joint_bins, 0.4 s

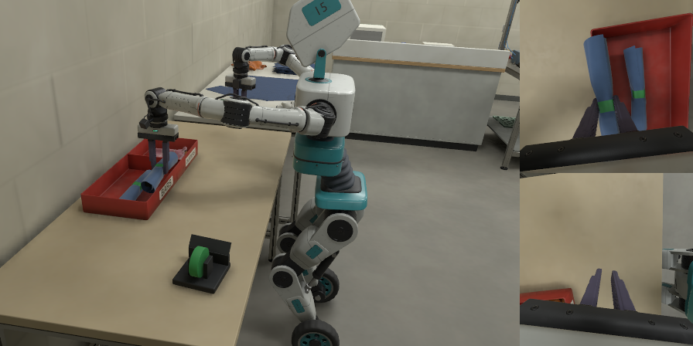R joints 116 50 -99 110 109 -94 -16, 413 -218 178, 0 0 -100, -97 25 0, 22. L joints 105 39 -108 62 104 -88 -68, 584 327 115, 0 0 -100, 100 1 0, 31. Torso joints 293. Base. Camera 41 1673 770, 13 -90 -42, -99 -16 5

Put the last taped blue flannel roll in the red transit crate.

128 128 128 128 128 128 128 44 116 105 128 94 129 134 117 53 127 128 128 128
